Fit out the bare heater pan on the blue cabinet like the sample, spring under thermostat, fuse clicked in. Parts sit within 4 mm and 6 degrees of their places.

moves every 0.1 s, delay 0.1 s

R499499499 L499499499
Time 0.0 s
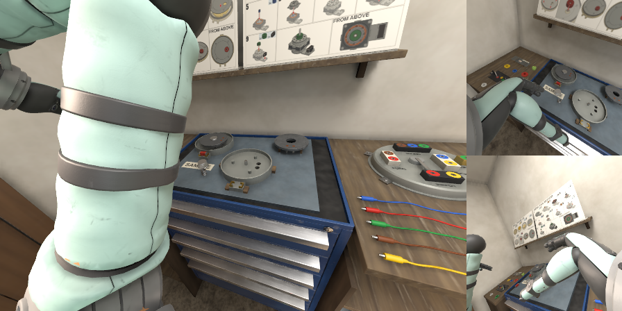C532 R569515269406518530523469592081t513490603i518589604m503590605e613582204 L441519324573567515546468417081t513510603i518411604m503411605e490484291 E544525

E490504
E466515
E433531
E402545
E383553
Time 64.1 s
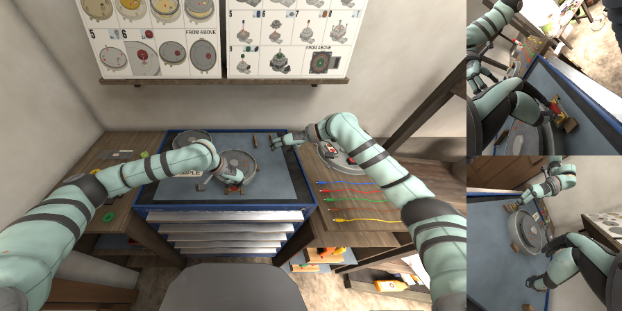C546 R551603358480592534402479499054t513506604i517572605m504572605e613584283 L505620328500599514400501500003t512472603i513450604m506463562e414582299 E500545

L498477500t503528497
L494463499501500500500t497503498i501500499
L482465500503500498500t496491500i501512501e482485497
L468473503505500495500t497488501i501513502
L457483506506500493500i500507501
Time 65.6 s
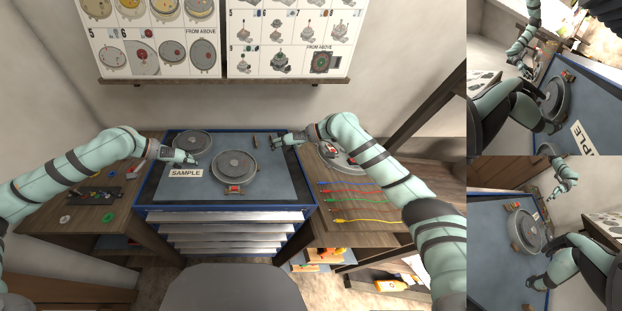C546 R551603358480592534402479499054t513506604i517572605m504572605e613583282 L465601335520592533402521500033t513492604i513429605m506463562e382572272 E500545

hold
hold
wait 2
L501499499
hold
hold
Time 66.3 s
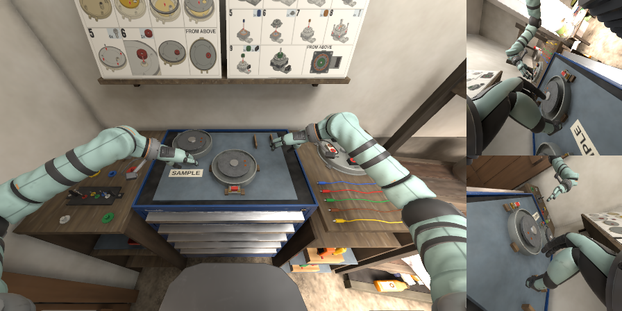C546 R551603358480592534402479499054t513506604i517572605m504572605e613583282 L465601335520592533402521500033t513492604i513429605m506463562e382572272 E500545

hold
hold
hold
hold
hold
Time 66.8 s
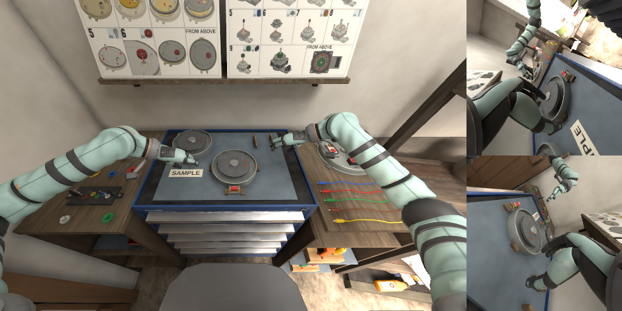C546 R551603358480592534402479499054t513506604i517572605m504572605e613583282 L465601335520593533402521500033t513492604i513429605m506463562e382572272 E500545

hold
hold
hold
hold
hold
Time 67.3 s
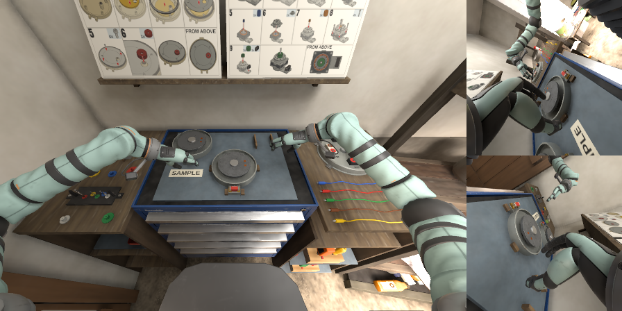C546 R551603358480592534402479499054t513506604i517572605m504572605e613583282 L465601335520593533402521500033t513492604i513429605m506463562e382573272 E500545

done
